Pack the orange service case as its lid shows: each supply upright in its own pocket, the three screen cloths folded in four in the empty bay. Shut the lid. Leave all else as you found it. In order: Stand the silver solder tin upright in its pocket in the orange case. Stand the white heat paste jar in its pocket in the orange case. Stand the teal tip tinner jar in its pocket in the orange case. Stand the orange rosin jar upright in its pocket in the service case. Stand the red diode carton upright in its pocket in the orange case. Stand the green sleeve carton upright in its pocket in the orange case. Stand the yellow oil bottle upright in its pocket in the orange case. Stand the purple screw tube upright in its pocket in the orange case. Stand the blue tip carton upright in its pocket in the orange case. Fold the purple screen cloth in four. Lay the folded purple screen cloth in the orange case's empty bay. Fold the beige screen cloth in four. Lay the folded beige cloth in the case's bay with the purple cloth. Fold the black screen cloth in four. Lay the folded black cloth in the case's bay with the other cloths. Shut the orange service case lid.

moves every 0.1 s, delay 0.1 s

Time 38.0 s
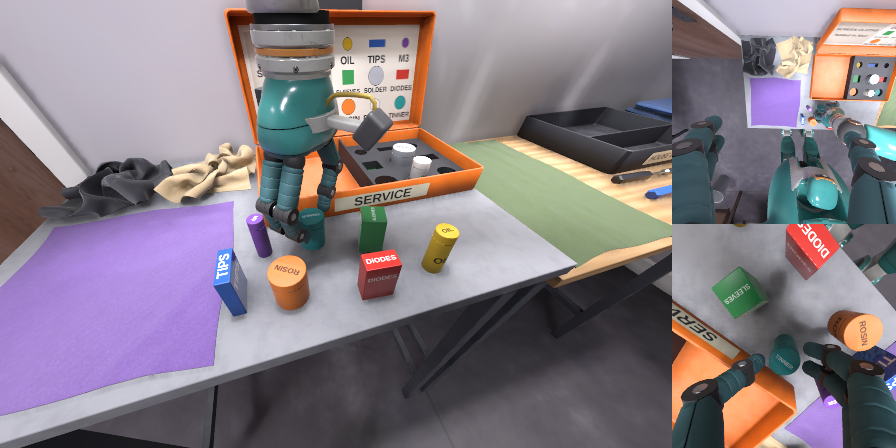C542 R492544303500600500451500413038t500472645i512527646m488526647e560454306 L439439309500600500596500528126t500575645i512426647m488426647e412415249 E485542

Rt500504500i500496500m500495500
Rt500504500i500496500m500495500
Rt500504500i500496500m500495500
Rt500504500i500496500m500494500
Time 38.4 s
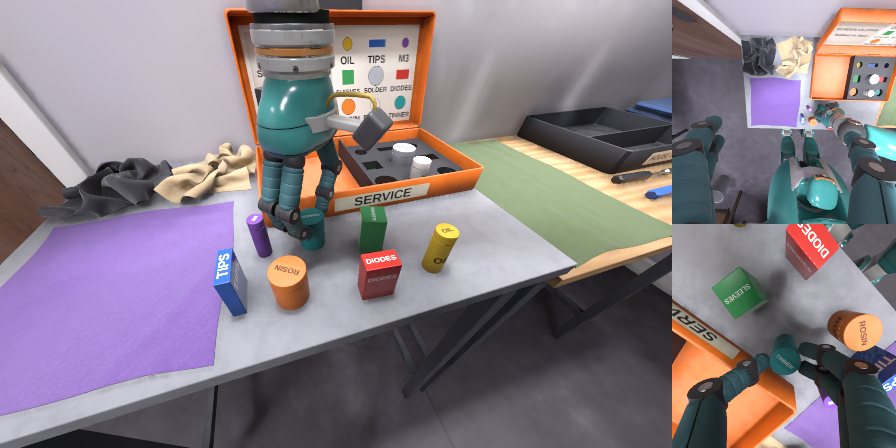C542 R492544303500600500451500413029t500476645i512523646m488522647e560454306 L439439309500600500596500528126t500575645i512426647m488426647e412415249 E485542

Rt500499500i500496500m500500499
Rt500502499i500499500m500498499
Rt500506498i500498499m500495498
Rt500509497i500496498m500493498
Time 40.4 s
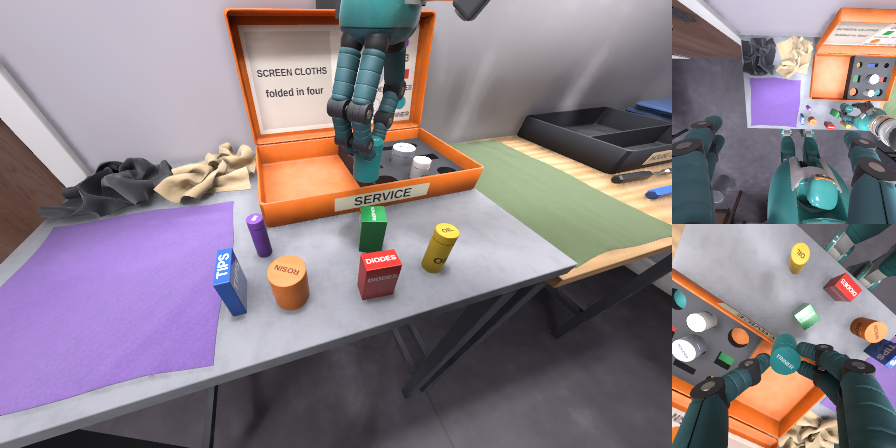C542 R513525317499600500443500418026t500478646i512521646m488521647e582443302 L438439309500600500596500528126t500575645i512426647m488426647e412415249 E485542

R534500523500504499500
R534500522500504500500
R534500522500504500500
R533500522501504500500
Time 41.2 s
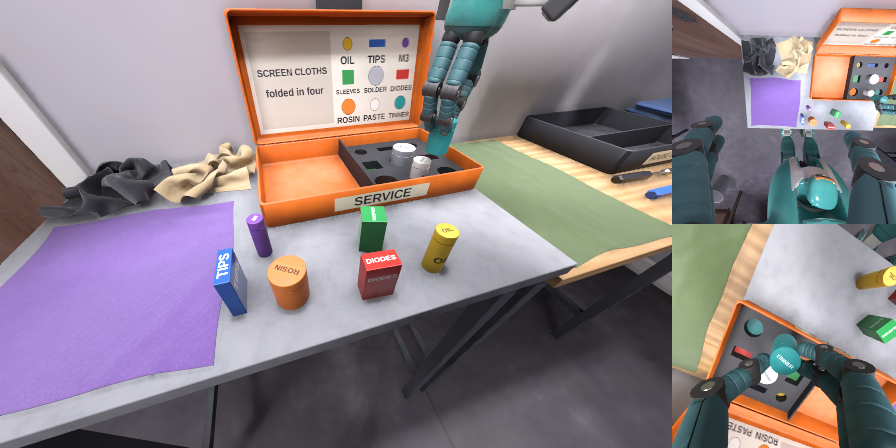C542 R542525337500600500433500426026t500478646i512521646m488521647e600445296 L439439309500600500596500528126t500575645i512426647m488426647e412415249 E485542

R526508517500504500500e507502496
R518515513
R509520507
R503522502
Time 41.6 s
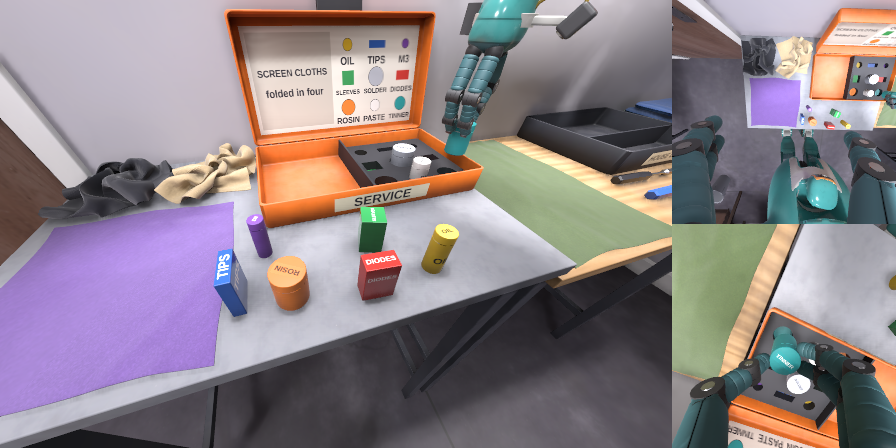C542 R550531342500600500430500428026t500478646i512521646m488521647e602447295 L439440309500600500596500528126t500575645i512426647m488426647e412415249 E485542

R500519500
R499513500
R499507500
hold
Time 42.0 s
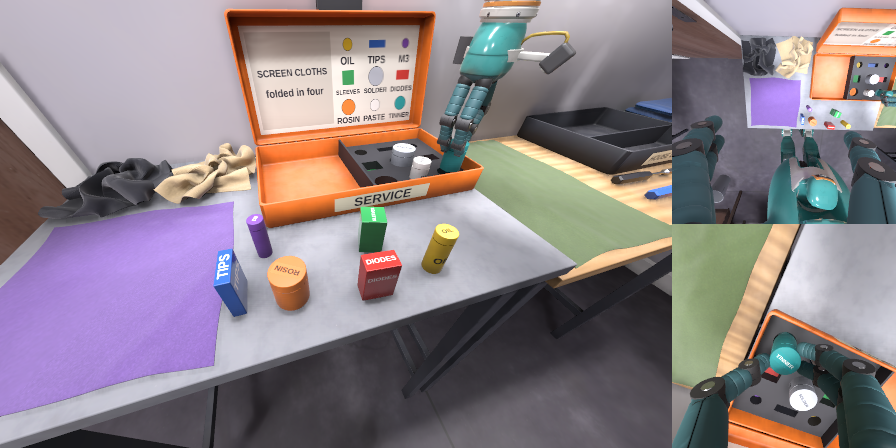C542 R550537342500600500431500428026t500478646i512521646m488521647e601450296 L439439309500600500596500528126t500575645i512426647m488426647e412415249 E485542

hold
R500500500
R500501500
hold
R500502501
R500504501
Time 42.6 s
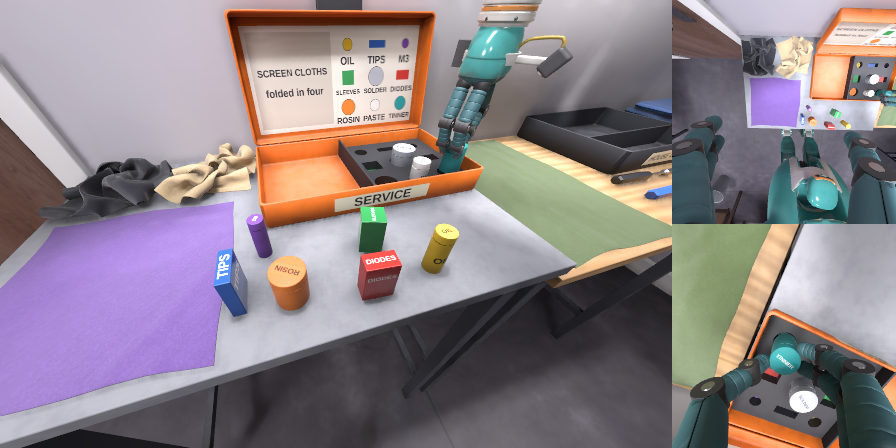C542 R550538343500600500430500428026t500478646i512521646m488521647e601451296 L439439309500600500596500528126t500575645i512426647m488426647e412415249 E485542

R500506500
R500507500
R500508500
R500507500
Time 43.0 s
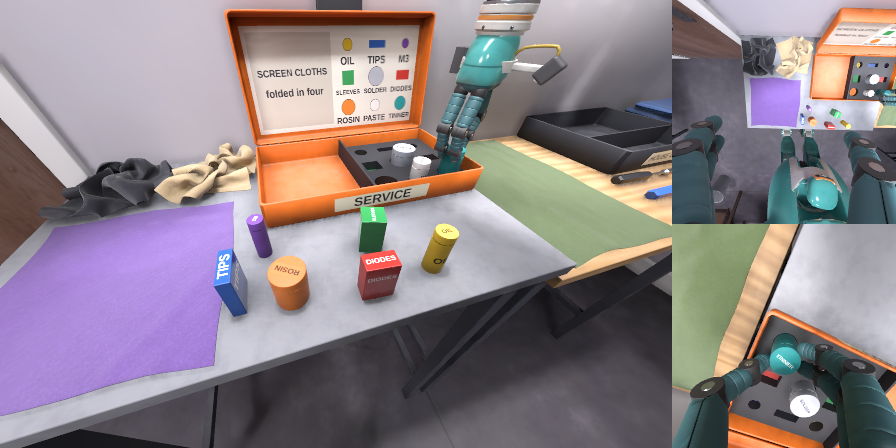C542 R550541343500600500430500428026t500478646i512521646m488521647e601452297 L439439309500600500596500528126t500575645i512426647m488426647e412415249 E485542

R500506500
R500504500
hold
hold
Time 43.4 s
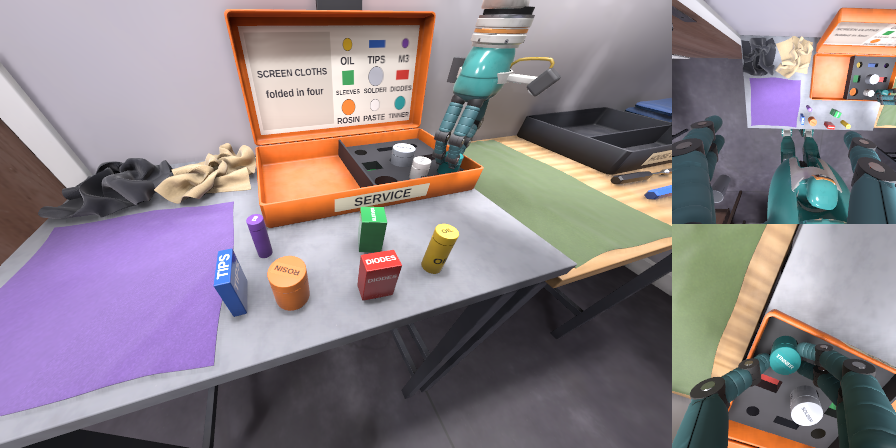C542 R550543343500600500430500428026t500478646i512521646m488521647e601453297 L439439309500600500596500528126t500575645i512426647m488426647e412415249 E485542

hold
Rt500503499i500498499m500497499
Rt500499500i500499500m500499500
Rt500498500i500502500m500502500
Rt500497500i500503500m500503500
Ri500503500m500503500
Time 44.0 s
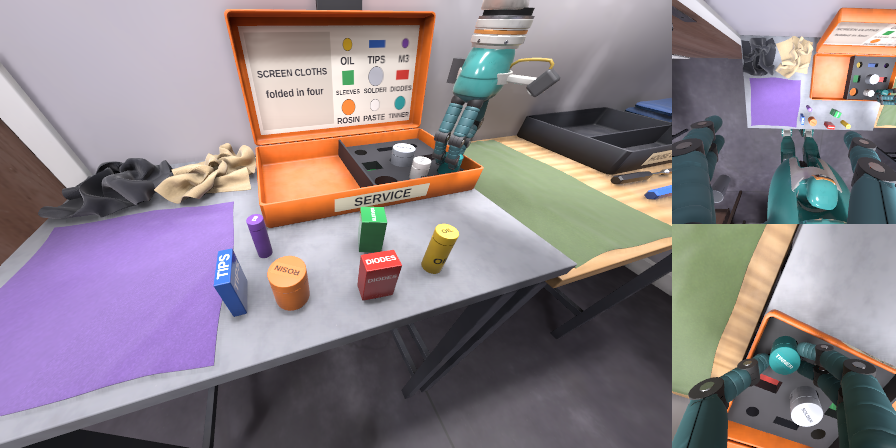C542 R550543343500600500431500428030t500475646i512522646m488522647e601453297 L439439309500600500596500528126t500575645i512426647m488426647e412415249 E485542

Rm500503500
hold
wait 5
R500495500
R500488499
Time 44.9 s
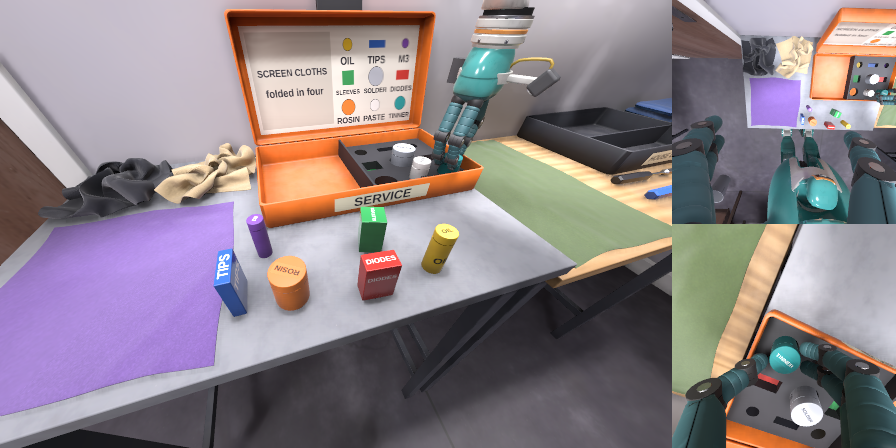C542 R550543343500600500430500428034t500474646i512525646m488525647e601453297 L439440309500600500596500528126t500575645i512426647m488426647e412415249 E485542

R499480499
R499477500
R500485500
hold
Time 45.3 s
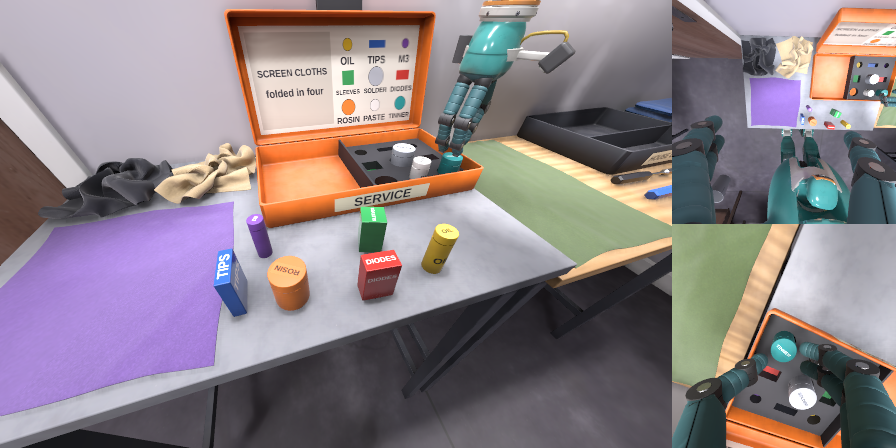C542 R550534343500600500430500428034t500474646i512525646m488525647e602449295 L439439309500600500596500528126t500575645i512426647m488426647e412415249 E485542

hold
hold
R494491494500499500500t500496500i500504500m500504500
R486483487500497500500t500492500i500509500m500508500
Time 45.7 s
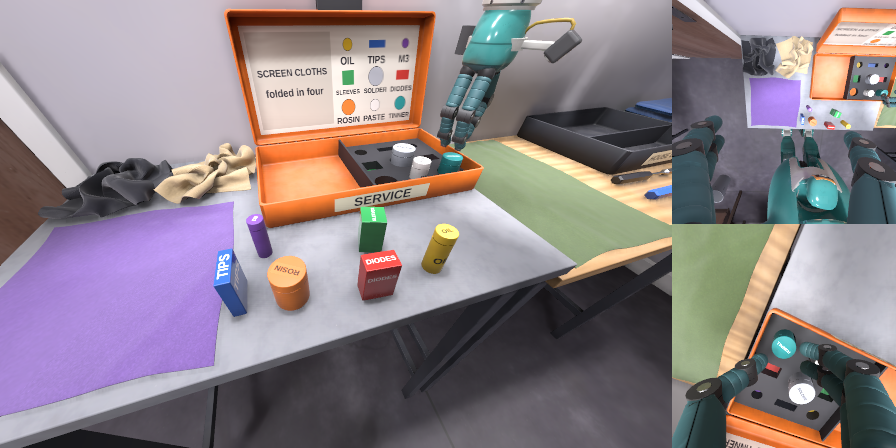C542 R550534342500600500431500428034t500474646i512525646m488525647e602448295 L439440309500600500596500528126t500575645i512426647m488426647e412415249 E485542

R478486479500494500500i500508500
R472494474500493500500e492492503
R469498471500492500500e489493505
R468499471500492500500
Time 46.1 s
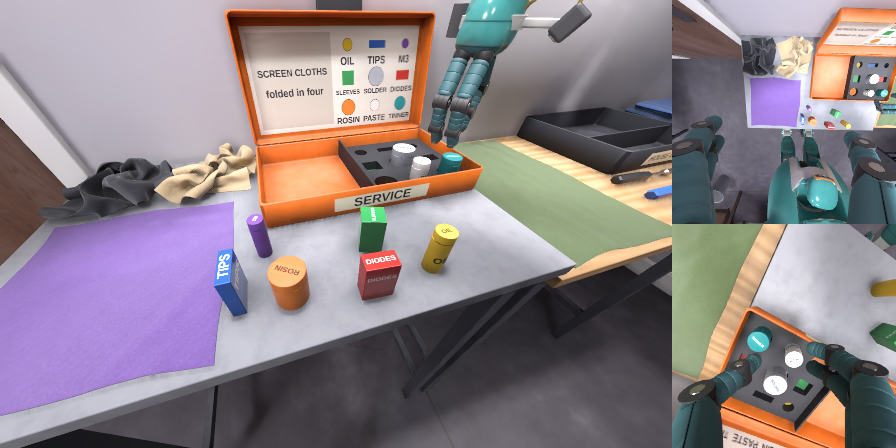C542 R540529333500600500437500422049t500466646i512533646m488533647e599445296 L439440309500600500596500528126t500575645i512426647m488426647e412415249 E485542

R469499471500492500500
R469498471500492500500
R469499472499492500500
R469499471499492500500
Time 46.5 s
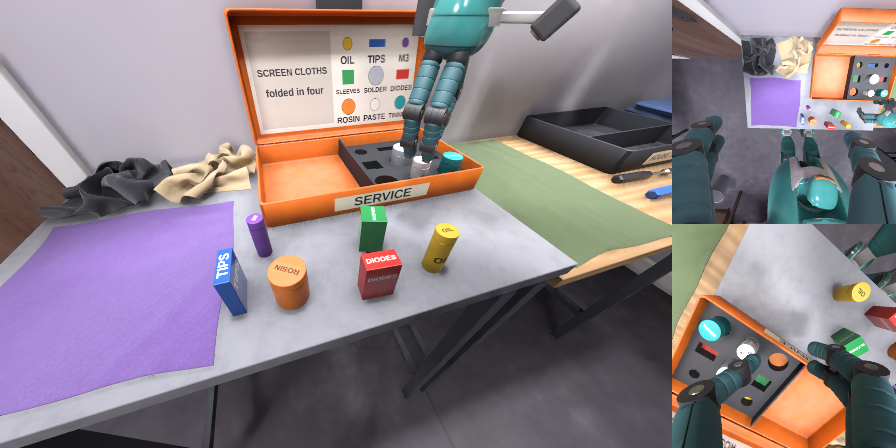C542 R527528320500600501447501415050t500466646i512533646m488533647e592444299 L439439309500600500596500528126t500575645i512426647m488426647e412415249 E485542

R469499471500492500500
R469499471500492500500e475496507
R469499471500493500500
R469498471500493501500
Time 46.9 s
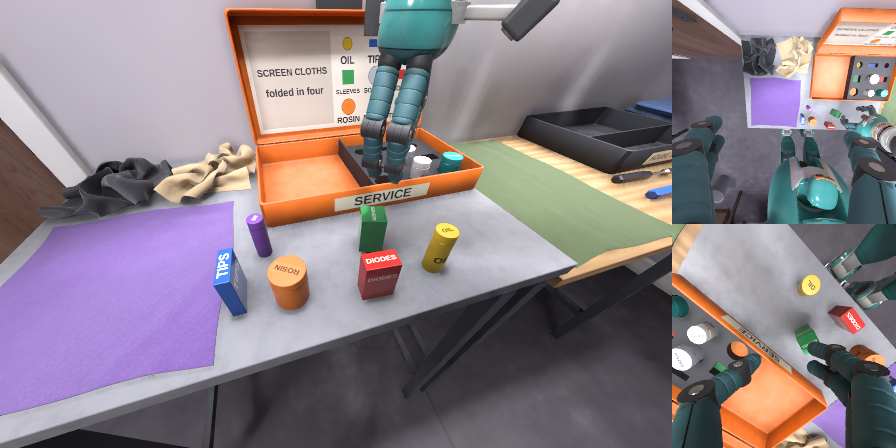C542 R513528307500600500457501409050t500466646i512533646m488533647e581443302 L439439309500600500596500528126t500575645i512426647m488426647e412415248 E485542

R469500471499492501500
R469499471499492500500
R469498471500492500500
R470499471500492500500
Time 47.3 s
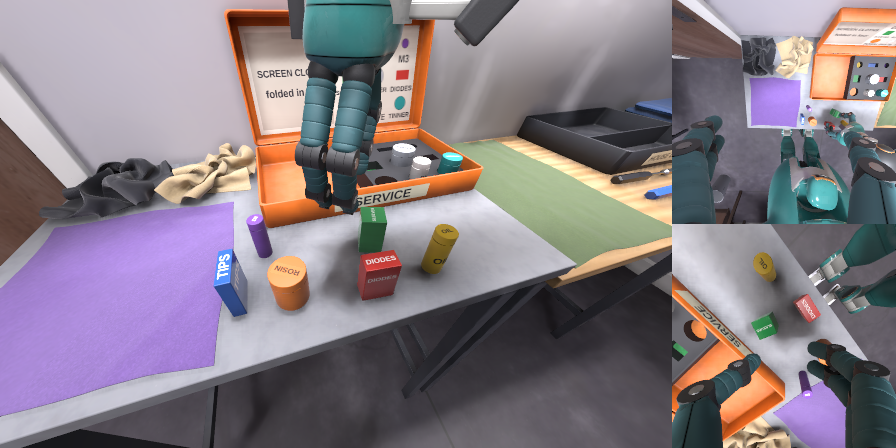C542 R500527294500600500468500405050t500466646i512533646m488533647e568443304 L439440310500600500596500528126t500575645i512426647m488426647e412415249 E485542

R471505472500493500500e464501501
R474511476500493500500
R484516485
R494518495
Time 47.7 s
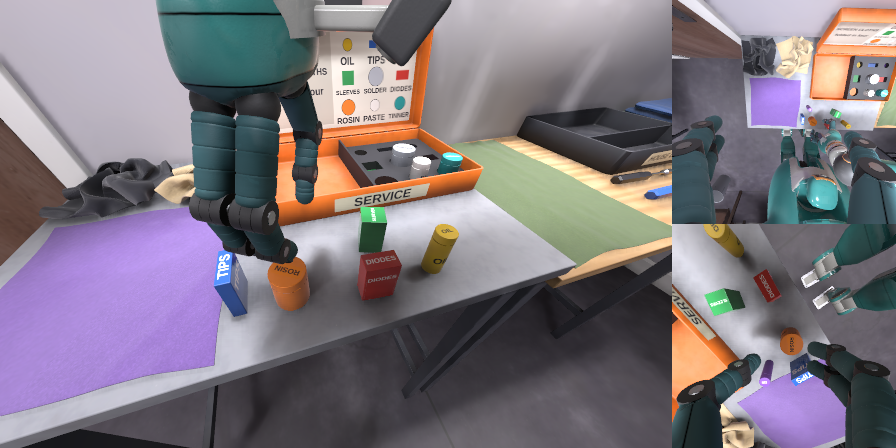C542 R488530283500600500479501402050t500466646i512533646m488533647e554446304 L438440309500600500596500528126t500575645i512426647m488426647e412415249 E485542

R499512500
hold
hold
hold
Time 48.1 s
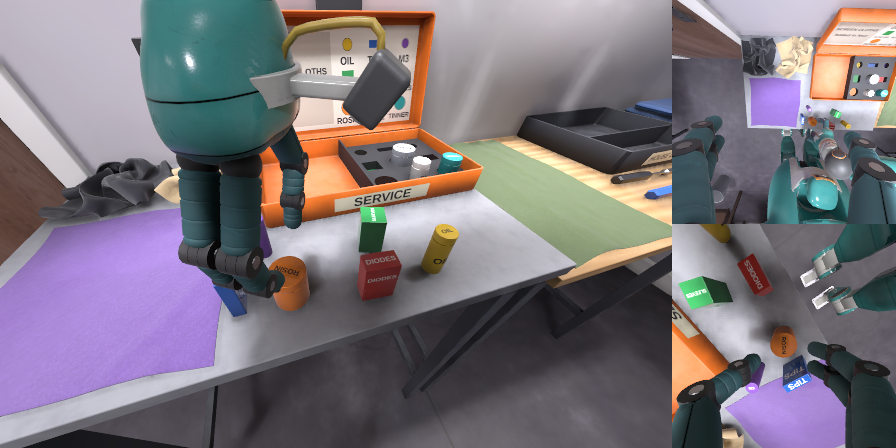C542 R488534282500600500479500402050t500466646i512533646m488533647e553448305 L439439309500600500596500528126t500575645i512426647m488426647e412415248 E485542

R501511500
R501522501
R501525501
R500521501
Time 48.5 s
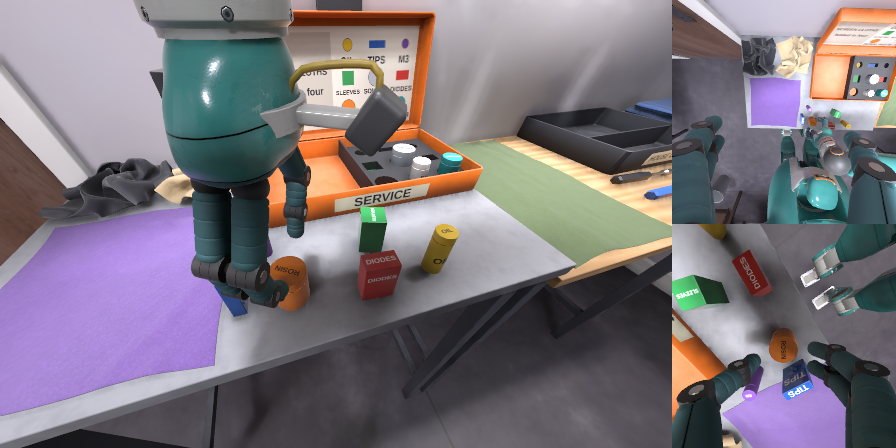C542 R488541282500600500479500402050t500466646i512533646m488533647e552453305 L439440309500600500596500528126t500575645i512426647m488426647e412415249 E485542

R500512500
hold
R500500500
hold
